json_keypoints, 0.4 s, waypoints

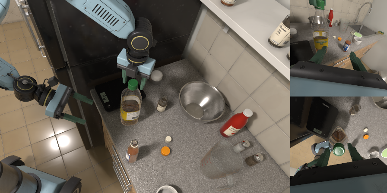R 407 -499 273, -1 0 -100, -8 -100 0, 56. L 283 -364 184, 12 -93 -34, -99 -12 0, 74. Camera -10 -595 817, 57 6 -82, 28 -95 12
{"right": {"points": [408.0, -499.4, 392.9, 409.4, -461.3, 272.9, 403.7, -537.3, 272.9]}, "left": {"points": [269.5, -251.8, 224.4, 236.4, -369.5, 183.5, 330.2, -358.1, 183.9]}}

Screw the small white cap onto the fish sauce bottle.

{"right": {"points": [407.0, -499.9, 398.6, 408.5, -461.9, 278.6, 402.7, -537.9, 278.7]}, "left": {"points": [269.5, -251.9, 224.4, 236.7, -369.6, 183.5, 330.0, -358.2, 183.9]}}
